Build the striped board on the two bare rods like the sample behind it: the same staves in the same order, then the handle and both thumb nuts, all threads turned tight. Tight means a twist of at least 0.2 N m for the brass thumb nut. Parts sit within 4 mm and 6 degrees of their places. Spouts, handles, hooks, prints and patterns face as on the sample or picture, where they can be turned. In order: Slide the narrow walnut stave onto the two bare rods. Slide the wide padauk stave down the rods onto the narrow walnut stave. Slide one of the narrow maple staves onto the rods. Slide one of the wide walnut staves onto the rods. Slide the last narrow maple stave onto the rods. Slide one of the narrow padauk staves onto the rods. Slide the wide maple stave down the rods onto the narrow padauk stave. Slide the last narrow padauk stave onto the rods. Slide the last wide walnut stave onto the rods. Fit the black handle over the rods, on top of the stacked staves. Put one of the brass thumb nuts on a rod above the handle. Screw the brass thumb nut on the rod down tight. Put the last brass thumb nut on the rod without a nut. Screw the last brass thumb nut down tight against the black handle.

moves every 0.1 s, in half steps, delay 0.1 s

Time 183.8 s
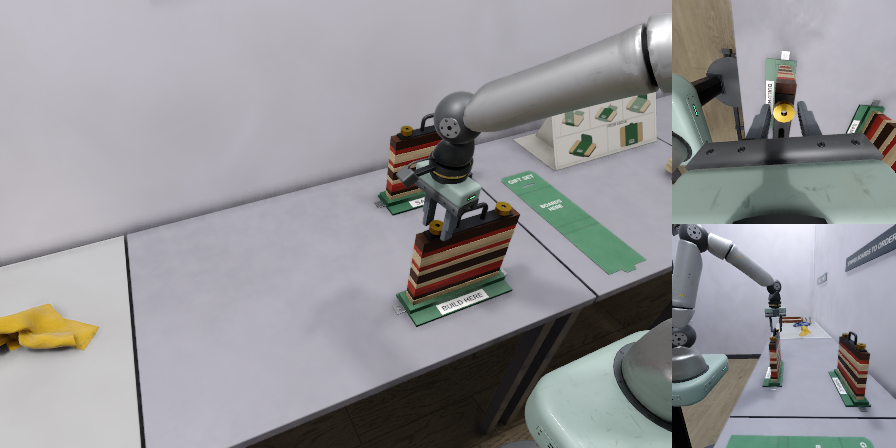C542 R549638398500600500430500571038e614535352

R500500500500390500500
R500500500500390500500
R500500500500390500500
R500500500500392500500
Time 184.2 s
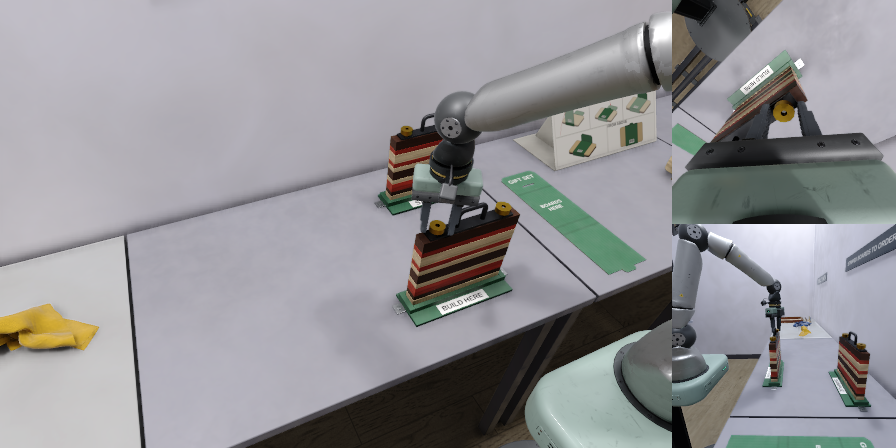C542 R549638398500600500400500505038e615535353

R500500500501392498500
R500500500501390498500
R500500500498390499500
R500500500498390499500
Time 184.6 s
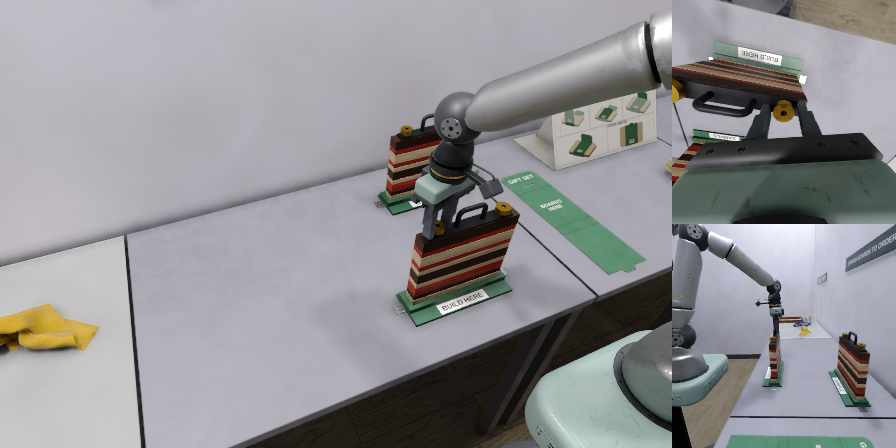C542 R549637398500600500437500423038e616535355

R500500500500390500500
R500500500500390500500
R500500500500392500500
R500500500500392500500
